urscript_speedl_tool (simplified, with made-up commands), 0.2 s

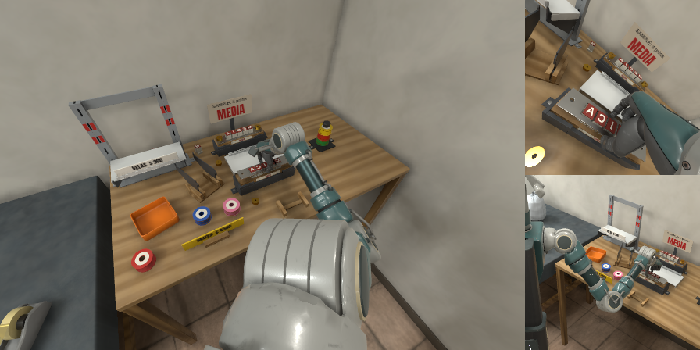R 8 567 581, 0 100 0, -47 0 88, 23, tips 16 21 124, 16 73 125, 6 45 63, -10 43 56, -22 42 51. Base. Head -72 47. Camera 1446, 0 73 68, 100 0 0

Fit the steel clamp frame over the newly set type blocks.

speedl(in_tool([0.004, 0.000, 0.015, 0.00, 0.00, 0.00]), a=5)
rq_move(234)
set_thumb([0.000, 0.000, 0.000])
set_index([0.000, 0.000, 0.000])
set_middle([0.000, 0.000, 0.000])
set_ring([0.000, 0.000, 0.000])
set_little([0.000, 0.000, 0.000])
set_base([0.000, 0.000, 0.00])
set_head([0.00, 0.00])
